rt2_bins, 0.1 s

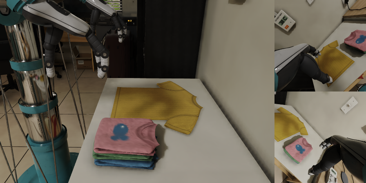R 289 -340 1007, 0 0 -100, 99 11 0, 86, tips 15 -4 124, 21 96 126, 4 98 125. L 301 -10 1007, 0 0 -100, -100 9 0, 86, tips 15 4 124, 21 -97 125, 4 -98 125. Base. Camera 421 -729 1152, -2 90 -44, 100 2 0

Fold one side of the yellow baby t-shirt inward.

0 129 140 131 128 128 137 81 128 131 128 128 125 128 128 124 128 135 133 130 128 128 119 81 128 126 128 128 130 128 128 132 128 128 128 128
